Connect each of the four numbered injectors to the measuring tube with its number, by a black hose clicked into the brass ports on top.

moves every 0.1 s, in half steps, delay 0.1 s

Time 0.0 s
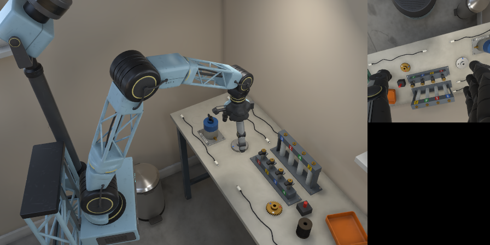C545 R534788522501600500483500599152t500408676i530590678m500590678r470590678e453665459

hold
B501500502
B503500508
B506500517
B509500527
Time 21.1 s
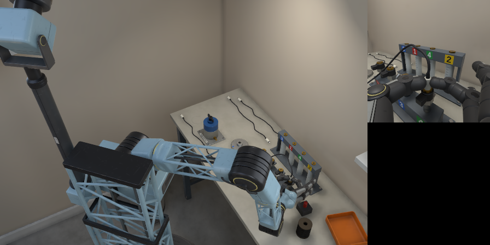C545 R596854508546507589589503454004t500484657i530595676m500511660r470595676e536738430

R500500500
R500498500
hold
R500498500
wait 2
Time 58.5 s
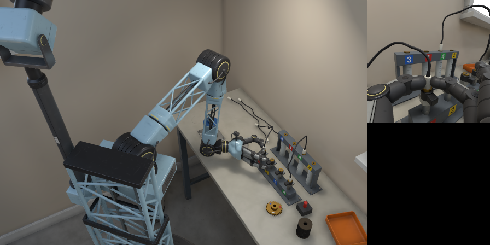C545 R572854555599497488488499401007t500483658i530599675m500513661r470594676e512741573

Rt500499499i500502499m500501499r500502499
Rt500495500i500505497m500506500r500506498
Rt500491501i500514491m500511499r500517491
Rt500488501i500518488m500512500r500520489
Rt500494501m500507500r500519488
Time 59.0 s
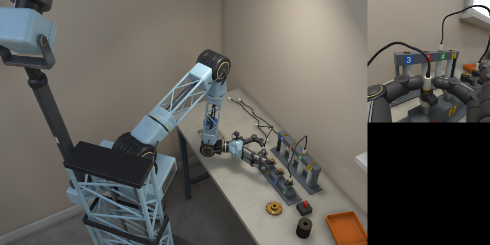C545 R572854555599497488488499401020t500476657i530608670m500520660r470605671e512741573

Rt500499500i500511491m500502500r500513490
Ri500507494r500508493
Rr500505495
Ri500503497r500504497
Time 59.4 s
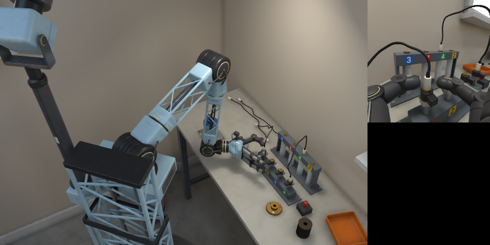C545 R572854555599497488488499401028t500473657i530622659m500525660r470622659e512741573

R486496503
R459490505i500501499
R429484508
R407480511
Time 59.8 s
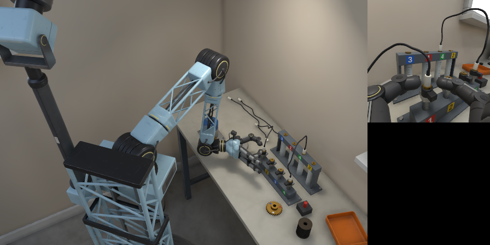C545 R567853555599497489489499401028t500473657i530624657m500524660r470625657e510740574

R396478517502502504500
R395474524505506513500
R409470538508512524500e480420475
R437468558512520534500e494392445
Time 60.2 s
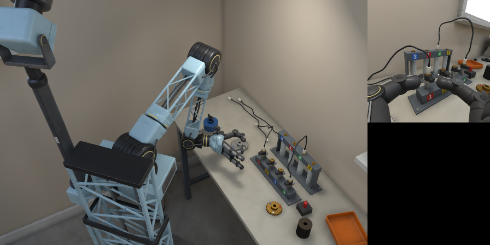C545 R546848559599504487487500401028t500473657i530625657m500524660r470625657e502735578

R462466575518524539500e494380428
R481462598522528543500e488382423
R495460619524532547500e492398421
R516462634527534547500e508428428
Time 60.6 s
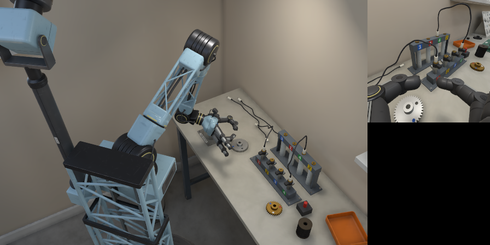C545 R538842575590533472469506405028t500473657i530625657m500524660r470625657e500713566

R532472638528534546500e524464443
R545484636531536543500e538498459
R553494633532538542500e550526473
R561508624535536539500e560550483
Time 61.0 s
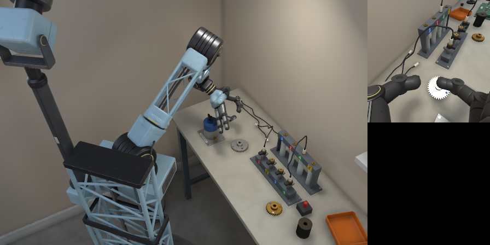C545 R543837602566564461443509418028t500473657i530625657m500524660r470625657e504705555

R570520616535536536500
R578540604535536536500
R582556594538536536500
R584580568538536536500
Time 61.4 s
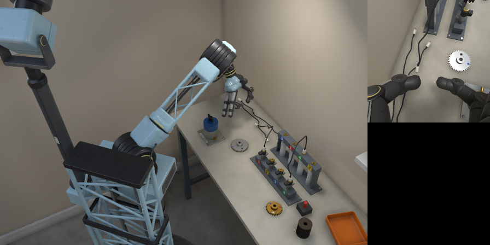C545 R556843625536586464421507439028t500473657i530625657m500524660r470625657e516718554

R578596540535536536500
R557596510525524526500
R534580488
R512546484
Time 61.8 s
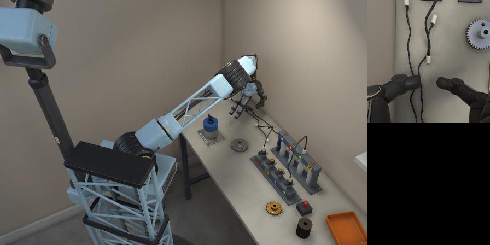C545 R569862632510596476410499457028t500473657i530625657m500524660r470625657e530740551

R504518490503500500500
hold
hold
R509526481506504511500
